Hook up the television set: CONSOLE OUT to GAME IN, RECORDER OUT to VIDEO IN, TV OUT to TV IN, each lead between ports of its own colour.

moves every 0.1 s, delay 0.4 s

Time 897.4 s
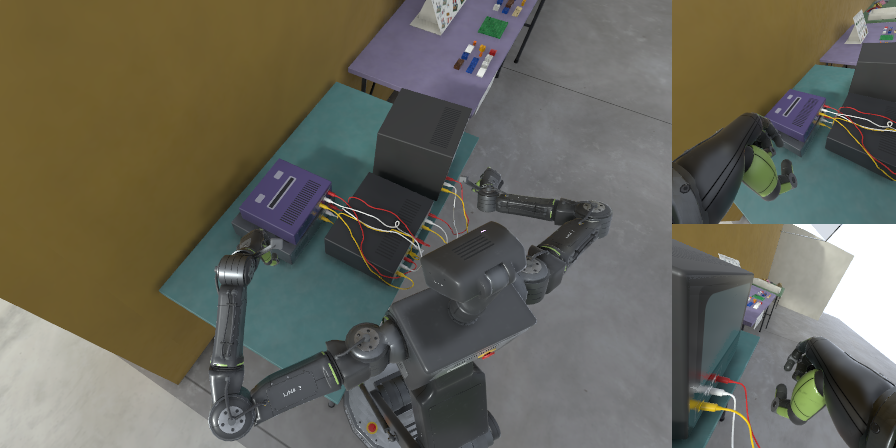C559 R635807472496589546559465573011t517529606i518566608m507544574r490540566l479539559e680748392 L457747368539590516539499408011t518471606i517435607m506457574r490460566l479461560e445735268

hold
hold
hold
hold
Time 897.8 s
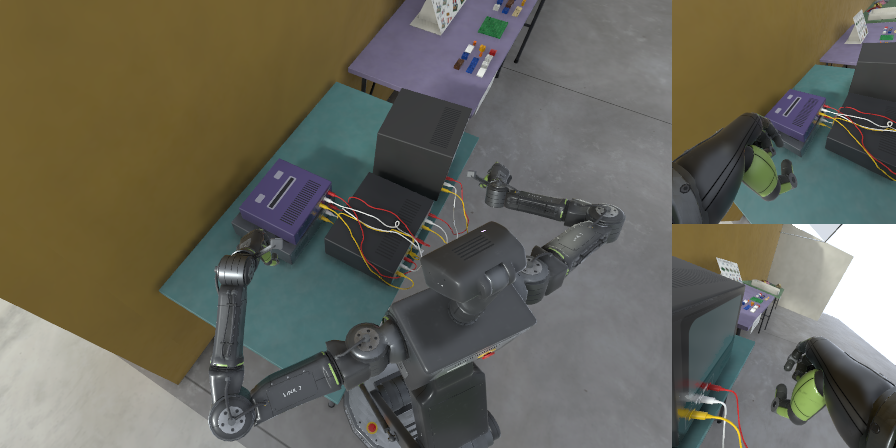C559 R638800471496589546559465573011t517529606i518566608m507544574r490540566l479539559e684745387 L457747368539591516539499408011t518471606i517435608m506457574r490460566l479461560e445735268

hold
hold
hold
hold
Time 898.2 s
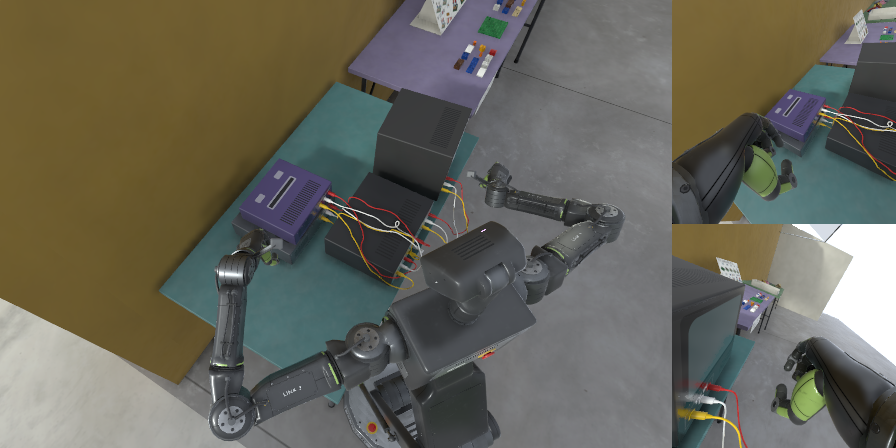C559 R638800471496589546559465573011t517528606i518566608m507544574r490540566l479539559e684745387 L457747368539591516539499408011t518471606i517435607m506457574r490460566l479461560e445735268

hold
hold
hold
hold
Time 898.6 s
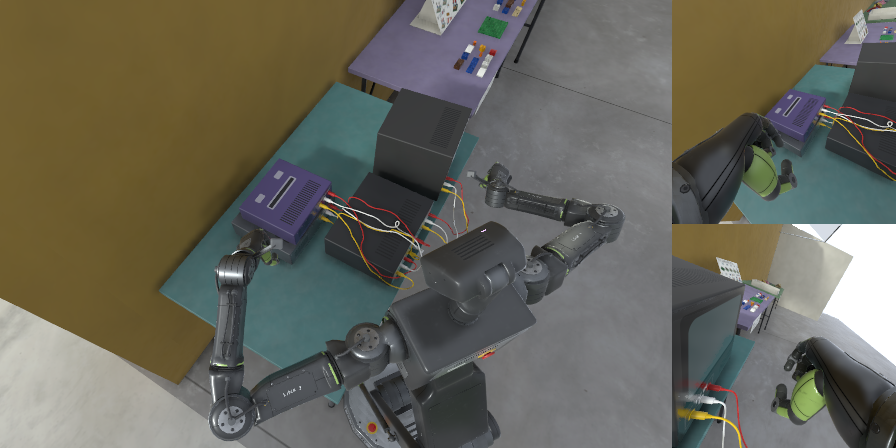C559 R638800471496589546559465573011t517529606i518566608m507544574r490540566l479539559e684745387 L457747368539591516539499408011t518471606i517435607m506457574r490460566l479461560e445735268

done
